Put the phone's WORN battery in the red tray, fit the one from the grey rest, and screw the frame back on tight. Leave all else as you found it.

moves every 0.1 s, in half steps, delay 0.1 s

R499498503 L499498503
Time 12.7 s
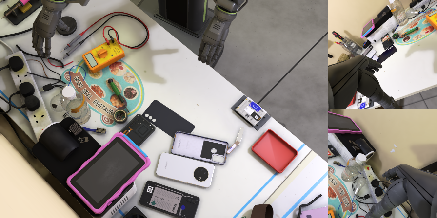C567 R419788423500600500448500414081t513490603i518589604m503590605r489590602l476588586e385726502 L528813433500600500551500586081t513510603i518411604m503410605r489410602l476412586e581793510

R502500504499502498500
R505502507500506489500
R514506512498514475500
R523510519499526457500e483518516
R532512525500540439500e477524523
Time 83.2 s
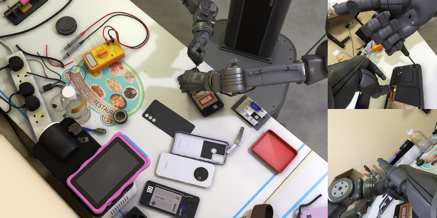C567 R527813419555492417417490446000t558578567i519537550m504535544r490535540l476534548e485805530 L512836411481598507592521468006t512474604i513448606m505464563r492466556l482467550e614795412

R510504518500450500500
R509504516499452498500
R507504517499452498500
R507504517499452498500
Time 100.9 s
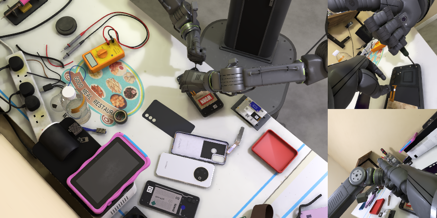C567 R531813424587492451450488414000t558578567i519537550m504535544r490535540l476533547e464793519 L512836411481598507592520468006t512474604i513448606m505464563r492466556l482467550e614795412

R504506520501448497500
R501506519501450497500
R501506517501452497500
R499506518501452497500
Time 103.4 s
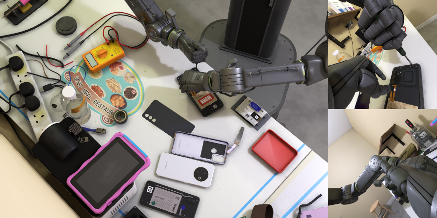C567 R532811427597490479478487403000t558578567i519537550m504535544r490535540l476533547e456784509 L512836411481598507592520468006t512474604i513448606m505464563r492466556l482467550e614795412

R487504464504628500500
R475506467506630500500
R466508471506632500500e722616580
R458508477506634500500e733598534
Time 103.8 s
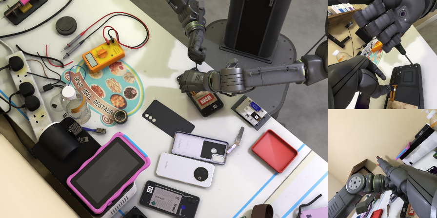C567 R527811419557489419418488444000t558578567i519537550m504535544r490535540l476533547e484805528 L512836411481598507592520468006t512474604i513448606m505464563r492466556l482467550e614795412

R457508481506634498500e733576487
R457508490504634498500
R460506497501626497500e710532423
R473504503501590497500e650514435
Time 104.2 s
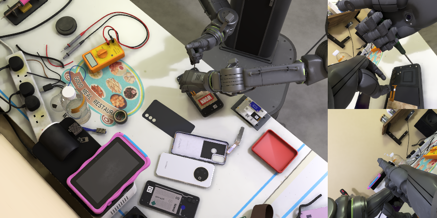C567 R517812416484490402402489517000t558578567i519537550m504535544r490535540l476533547e521816523 L512836411481598507592520468006t512474604i513448606m505464563r492466556l482467550e614795412

R489504505
R497504503
R499504503
R499504503500502500500
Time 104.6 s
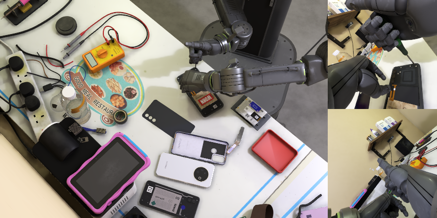C567 R515813416464491407407490537000t558578567i519537550m504535544r490535540l476533547e532817518 L512836411481598507592521468006t512474604i513448606m505464563r492466556l482467550e614795412

R501504502
hold
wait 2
R499504503
R502506504
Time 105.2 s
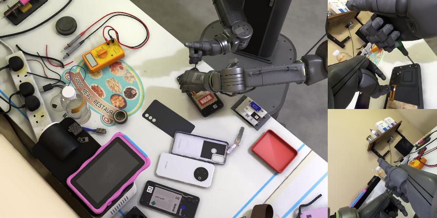C567 R515813416464492407408489537000t558578567i519537550m504535544r490535540l476533547e532817518 L513836411481598507592521468006t512474604i513448606m505464563r492466556l482467550e614795412

R503508503498490501500
R507506501498480501500
R510506502498470501500
R514506503497462499500
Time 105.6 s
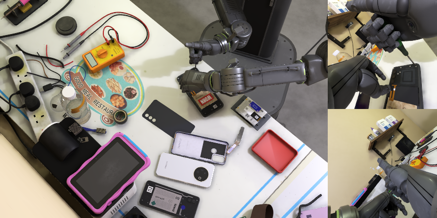C567 R516813416470492405405489531000t558578567i519537550m504535544r490535540l476533547e529817520 L513836411481598507592521468006t512474604i513448606m505464563r492466556l482467550e614795412

R517506504497452499500e420494536
R520506507497444499500e395490535
R523506508498434501500
R524506511497426499500
